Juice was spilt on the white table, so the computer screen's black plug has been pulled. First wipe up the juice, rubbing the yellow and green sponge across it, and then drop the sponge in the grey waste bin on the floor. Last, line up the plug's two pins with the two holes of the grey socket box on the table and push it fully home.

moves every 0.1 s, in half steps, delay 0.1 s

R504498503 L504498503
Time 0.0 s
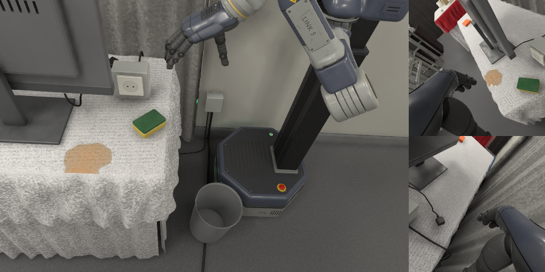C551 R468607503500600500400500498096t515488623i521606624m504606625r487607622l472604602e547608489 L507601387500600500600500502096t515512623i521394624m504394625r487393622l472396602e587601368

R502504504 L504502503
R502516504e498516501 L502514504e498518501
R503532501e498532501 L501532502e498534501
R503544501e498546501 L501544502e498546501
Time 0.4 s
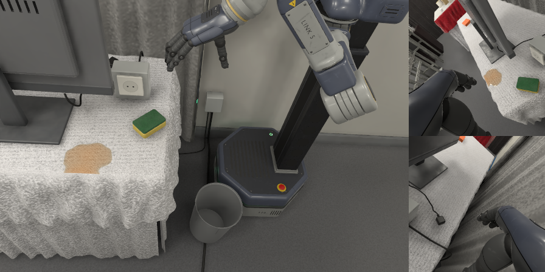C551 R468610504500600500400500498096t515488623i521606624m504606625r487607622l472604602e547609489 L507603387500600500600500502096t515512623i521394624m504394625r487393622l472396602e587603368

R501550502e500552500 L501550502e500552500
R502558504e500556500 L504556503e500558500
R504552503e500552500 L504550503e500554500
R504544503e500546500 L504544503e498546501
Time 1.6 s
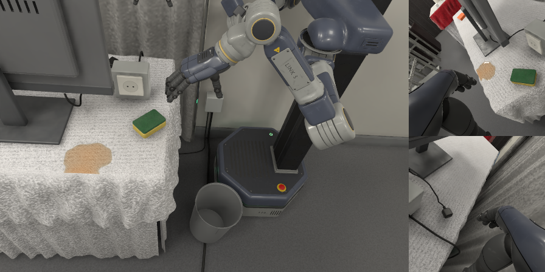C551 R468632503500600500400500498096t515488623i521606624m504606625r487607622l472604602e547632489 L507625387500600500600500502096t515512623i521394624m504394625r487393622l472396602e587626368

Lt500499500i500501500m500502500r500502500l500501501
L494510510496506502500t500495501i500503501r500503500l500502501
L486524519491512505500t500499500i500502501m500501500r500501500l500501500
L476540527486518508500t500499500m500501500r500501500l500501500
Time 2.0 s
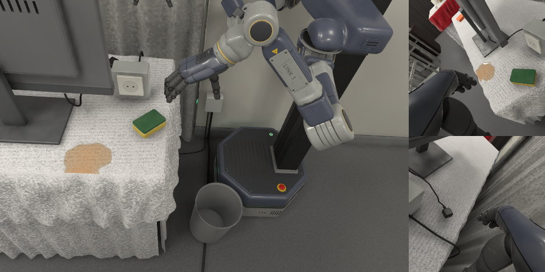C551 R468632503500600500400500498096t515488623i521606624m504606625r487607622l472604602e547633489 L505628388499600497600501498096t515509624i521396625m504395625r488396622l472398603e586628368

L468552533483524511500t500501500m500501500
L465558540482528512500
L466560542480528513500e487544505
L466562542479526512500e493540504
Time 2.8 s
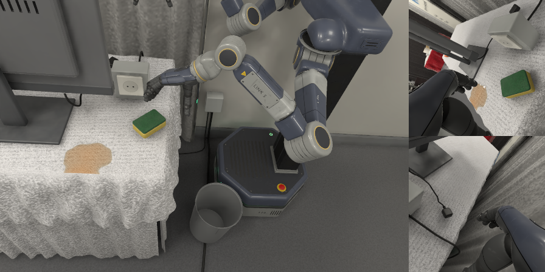C551 R468632503500600500400500498096t515488623i521606624m504606625r487607622l472604602e547633489 L489653403477594475591511459096t515510624i521398625m504396625r488396622l472398603e582645370

L466566546479526512500e486536512
L465566549479526512500
L465566549480528513500
L469560544483524511500
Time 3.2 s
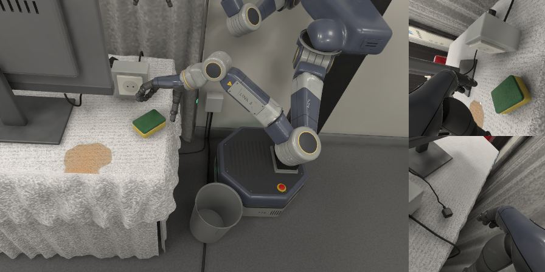C551 R468632503500600500400500498096t515488623i521606624m504606625r487607622l472604602e547633489 L480668413464587467579510440096t515510624i521398625m504396625r488396622l472398603e578653373

L475548534487518509500
L485528522491512505500
L496510509
hold
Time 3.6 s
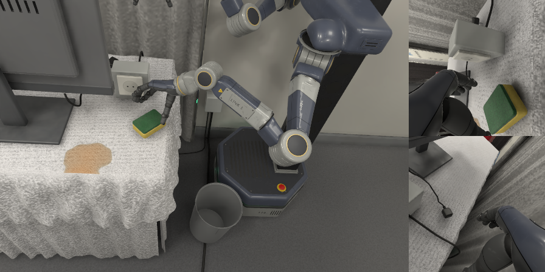C551 R467632503500600500400500498096t515488623i521606624m504606625r487607622l472604602e547633489 L475677418455582464571508430096t515510624i521398625m504396625r488396622l472398603e576660376

hold
hold
hold
L504496503
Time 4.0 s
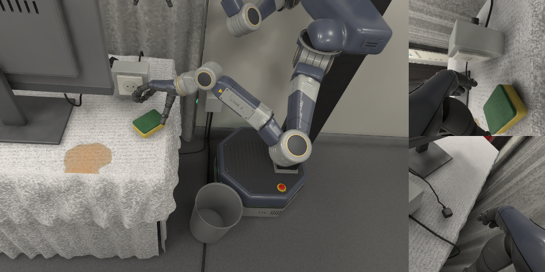C551 R468632503500600500400500498096t515488623i521606624m504606625r487607622l472604602e547633489 L475677418455582464571508430096t515510624i521398625m504396625r488396622l472398603e575660376

hold
hold
L501530502499500503500t500497501m500502500r500502500l500506503
L500560500t500488501i500508500m500510500r500510500l501520506e519534510
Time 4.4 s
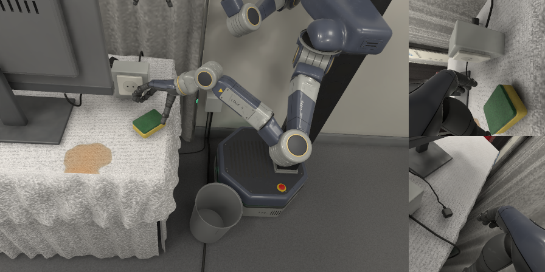C551 R468632503500600500400500498096t515488623i521606624m504606625r487607622l472604602e547633489 L475679418455581464571509430096t515509624i521398625m504397625r488396622l472399604e576662376

L502562499t500487501i500510500m500512500r500512500
L503548501t500490500i500510500m500512500r500512500l500514503
L502528504t500492499i500509499m500512500r500512500l500506501
Lt500491499i500511500m500512500r500512500
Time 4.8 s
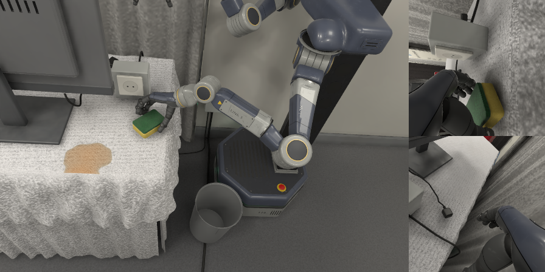C551 R468632503500600500400500498096t515488623i521606624m504606625r487607622l472604602e547633489 L475690418454581464571509430072t515496625i521409626m504410625r488410622l472418609e579667378

Lt499490500i500511500m500512500r500511500
Lt499496500i500505500m500505500r500505500
Lt500495500i500505500m500505500r500504500
Lt500496500i500505500
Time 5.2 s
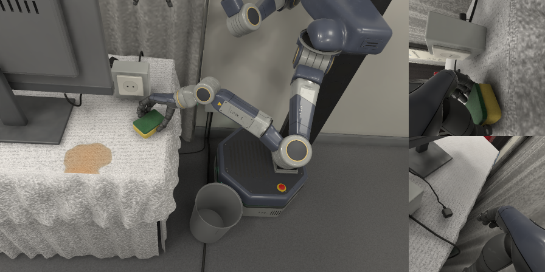C551 R468632503500600500400500498096t515488623i521606624m504606625r487607622l472604602e547633489 L475690418454581464571509430056t515491625i521418626m504420626r488420622l473420609e580668378

hold
Lt500495500
hold
hold
